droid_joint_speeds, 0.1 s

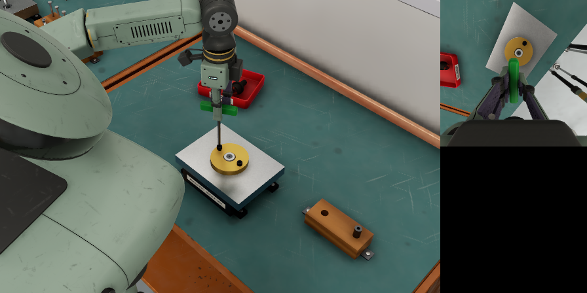R joints -68 119 68 114 54 96 -158, 603 5 209, -1 0 -100, -97 -25 1, 14. Torso joints 575. Base. Camera -151 -450 1006, 60 36 -72, 51 -86 -1

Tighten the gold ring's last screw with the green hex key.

[0.00, -0.02, 0.03, 0.04, 0.03, -0.04, -0.01, 1.00, 0.000, 0.000, 0.000, 0.00]
